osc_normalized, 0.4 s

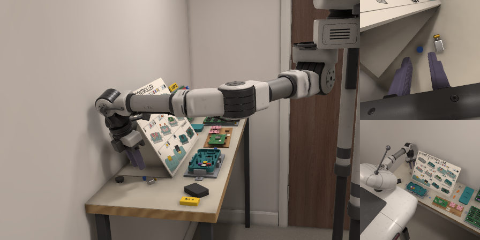R 767 223 62, -20 -29 -94, -82 57 0, 26. Base. Camera 328 1249 483, 27 -93 -25, -96 -26 -6

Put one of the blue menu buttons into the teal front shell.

[-0.019, -0.039, -0.154, 0.000, 0.000, 0.000, 0.53, 0.000, 0.000, 0.000]
